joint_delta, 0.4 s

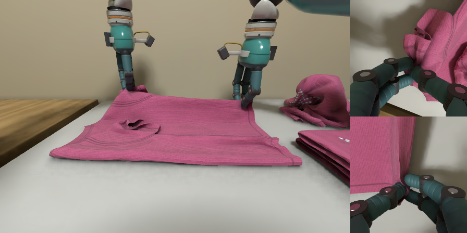R joints 86 52 -48 90 73 -99 52, 572 -183 60, 8 1 -100, 100 -1 8, 0, tips 0 -10 144, 12 3 146, -12 1 146. L joints 108 46 -74 70 -90 89 -110, 621 135 91, 5 1 -100, -92 -38 -5, 0, tips 0 9 145, 12 -3 147, -12 -1 145. Torso joints 407. Base. Head 0 23. Camera 192 0 172, 92 0 -39, 0 -100 0

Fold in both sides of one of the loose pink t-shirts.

R487521511556500497531501t500527484i500479488m500477486 L497539508584504501443501t500471482i500523486m500520488
